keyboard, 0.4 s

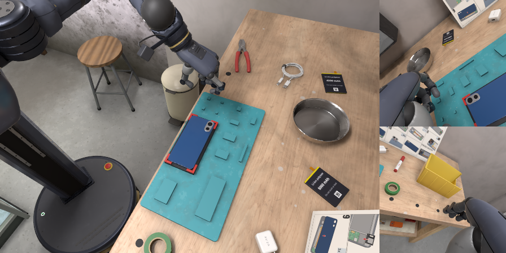R -369 336 111, 0 100 0, 66 0 -75, 96, tips 15 -12 123, 21 106 124, 4 106 125, -13 107 122, -28 104 102. L 4 488 440, 0 100 0, -92 0 40, 29, tips 16 -16 107, 16 -77 108, 7 -43 74, -10 -40 66, -21 -39 59. Base. Camera 616, -5 83 55, 100 6 0

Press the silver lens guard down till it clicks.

esc
